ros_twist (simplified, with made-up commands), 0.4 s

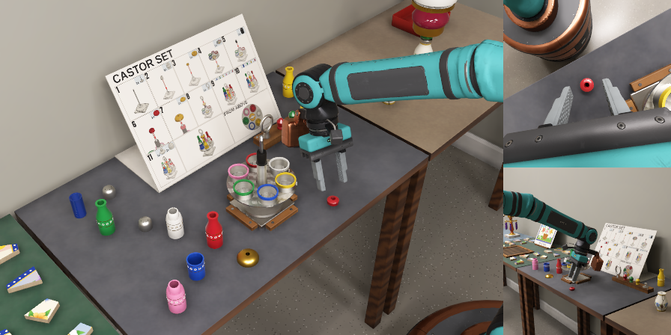R 489 240 70, -37 -2 -93, -4 100 0, 49. Camera -358 830 1009, 68 -31 -66, -43 -90 -2

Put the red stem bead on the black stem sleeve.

twist: {linear: {x: -0.001, y: -0.005, z: -0.028}, angular: {x: 0.00, y: 0.01, z: -0.05}}
gripper: {position: 0.049}
